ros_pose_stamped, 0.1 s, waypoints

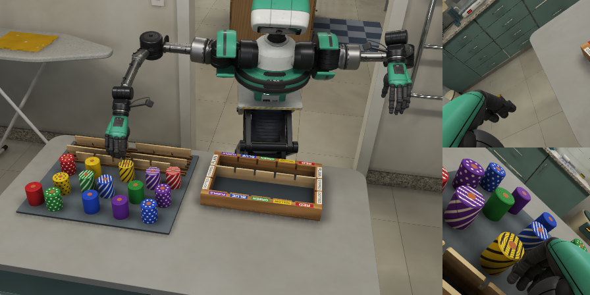R 474 -573 73, 10 -2 -99, 99 -5 10, 20, tips 15 30 124, 21 64 126, 4 64 125, -12 65 122, -28 66 110. L 443 363 293, 0 0 -100, -100 0 0, 96, tips 15 12 123, 21 -106 124, 4 -106 125, -13 -107 122, -28 -104 102. Base. Camera 1906 -221 1057, -83 0 -55, -1 100 2
right_pose: {position: {x: 0.4736, y: -0.5729, z: 0.0729}, orientation: {x: 0.724, y: 0.688, z: 0.030, w: 0.041}}
right_gripper: {position: 0.0196}
right_thumb: {thumb_x: 0.0154, thumb_y: 0.0297, thumb_z: 0.1244}
right_index: {index_x: 0.0210, index_y: 0.0645, index_z: 0.1257}
right_middle: {middle_x: 0.0044, middle_y: 0.0640, middle_z: 0.1253}
right_ring: {ring_x: -0.0125, ring_y: 0.0647, ring_z: 0.1219}
right_little: {little_x: -0.0280, little_y: 0.0664, little_z: 0.1096}
left_pose: {position: {x: 0.4426, y: 0.3627, z: 0.2927}, orientation: {x: 0.707, y: -0.707, z: 0.000, w: 0.000}}
left_gripper: {position: 0.0960}
left_thumb: {thumb_x: 0.0151, thumb_y: 0.0120, thumb_z: 0.1231}
left_index: {index_x: 0.0211, index_y: -0.1057, index_z: 0.1242}
left_middle: {middle_x: 0.0040, middle_y: -0.1062, middle_z: 0.1253}
left_ring: {ring_x: -0.0125, ring_y: -0.1069, ring_z: 0.1216}
left_little: {little_x: -0.0281, little_y: -0.1044, little_z: 0.1022}
base: {forward: 0.0000, left: 0.0000, turn_left: 0.000}

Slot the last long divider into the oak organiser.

right_pose: {position: {x: 0.4734, y: -0.5725, z: 0.0579}, orientation: {x: 0.724, y: 0.688, z: 0.027, w: 0.044}}
right_gripper: {position: 0.0097}
right_thumb: {thumb_x: 0.0154, thumb_y: 0.0346, thumb_z: 0.1244}
right_index: {index_x: 0.0210, index_y: 0.0583, index_z: 0.1258}
right_middle: {middle_x: 0.0044, middle_y: 0.0590, middle_z: 0.1253}
right_ring: {ring_x: -0.0125, ring_y: 0.0587, ring_z: 0.1219}
right_little: {little_x: -0.0275, little_y: 0.0602, little_z: 0.1096}
base: {forward: 0.0003, left: 0.0005, turn_left: 0.000}
